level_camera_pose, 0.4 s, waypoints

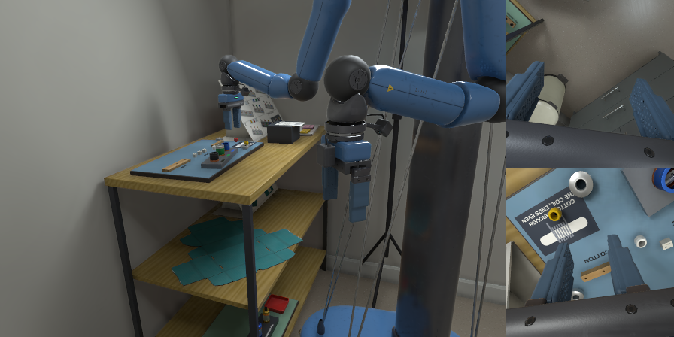R -89 238 1318, 0 100 -1, -63 -1 -78, 39. L 155 260 588, 0 100 0, 24 0 -97, 94. Base. Camera 1200, -1 30 95, 100 5 0
R478559580500600499437499422039 L539565397500600500524500403094 B500500500

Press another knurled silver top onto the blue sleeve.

R478560582500600500437500423039
